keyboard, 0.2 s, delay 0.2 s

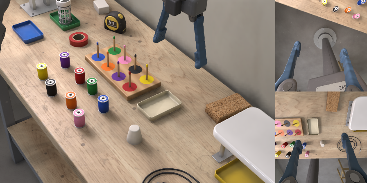R 108 635 904, -1 100 0, 68 0 -74, 124. L -405 544 938, 0 100 0, 68 0 -73, 124. Camera 863, 1 65 76, 100 -1 0

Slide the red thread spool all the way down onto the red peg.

R> a38 f12 w22 k3 q1 j3 x61
